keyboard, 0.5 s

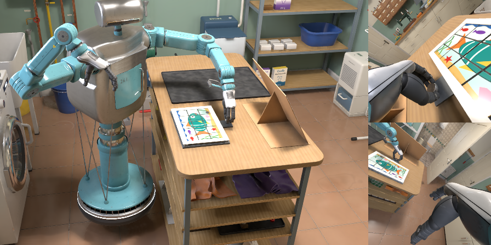R -303 688 1405, 0 100 0, 98 0 -20, 96, tips 15 -12 123, 21 106 124, 4 106 125. L 232 1015 1728, 0 100 1, -25 -1 97, 22, tips 16 -27 124, 23 -64 125, 6 -65 125. Base. Camera 1050, 1 52 86, 100 -2 0

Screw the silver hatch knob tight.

L> d1 e42 x15 thumb -2 -1 1
